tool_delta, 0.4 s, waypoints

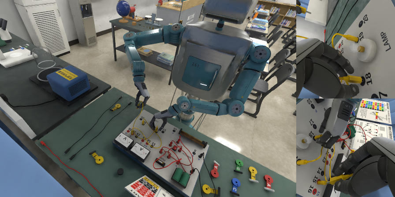R -5 605 582, -33 89 -31, 69 0 -72, 4, tips 13 35 125, 24 54 127, 7 54 125. L 116 723 511, -12 91 -40, 99 8 -12, 20, tips 15 -29 124, 24 -64 125, 6 -65 125. Base. Camera 793, 6 68 73, 100 -8 0

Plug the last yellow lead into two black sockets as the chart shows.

R500499500500500500496t502509498i498493498m500498499 L494496491491495503500t500500500i500500500m500500500 B500500500
